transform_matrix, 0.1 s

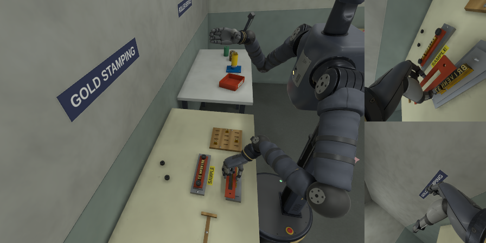R 433 -83 1457, 5 98 17, 98 -9 20, 96, tips 15 -12 123, 21 106 124, 4 106 125, -13 107 122, -28 104 102. L 356 286 930, 1 39 -92, -100 3 0, 24, tips 15 -19 124, 15 -71 125, 6 -45 63, -10 -43 56, -22 -42 51. Base. Camera 396 820 1726, 23 -73 -65, -97 -23 -9
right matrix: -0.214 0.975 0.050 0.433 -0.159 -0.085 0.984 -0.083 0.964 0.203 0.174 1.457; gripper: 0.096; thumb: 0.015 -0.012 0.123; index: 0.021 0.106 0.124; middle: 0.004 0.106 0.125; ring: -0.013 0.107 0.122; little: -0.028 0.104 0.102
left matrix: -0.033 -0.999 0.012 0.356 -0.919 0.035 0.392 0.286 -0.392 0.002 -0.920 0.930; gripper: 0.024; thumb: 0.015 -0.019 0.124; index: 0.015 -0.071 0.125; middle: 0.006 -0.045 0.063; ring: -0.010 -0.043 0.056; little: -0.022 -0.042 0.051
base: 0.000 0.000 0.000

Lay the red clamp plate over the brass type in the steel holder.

right matrix: -0.214 0.976 0.050 0.433 -0.159 -0.085 0.984 -0.083 0.964 0.203 0.173 1.457
left matrix: -0.024 -1.000 0.009 0.339 -0.920 0.026 0.391 0.248 -0.391 0.001 -0.920 0.925; gripper: 0.009; thumb: 0.016 -0.042 0.119; index: 0.018 -0.049 0.119; ring: -0.010 -0.044 0.055; little: -0.021 -0.041 0.051
